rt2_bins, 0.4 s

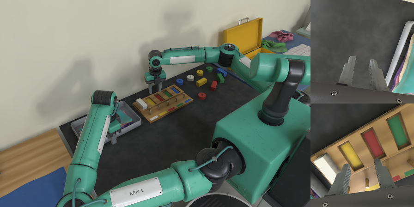R 684 6 944, 1 0 -100, -33 -94 -1, 44. L 459 400 1015, 1 0 -100, 100 0 1, 26. Base. Camera -149 629 1748, 60 -45 -65, -60 -80 0

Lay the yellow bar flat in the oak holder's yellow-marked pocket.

0 125 87 130 128 127 96 152 128 128 128 128 128 128 194 128 128 128
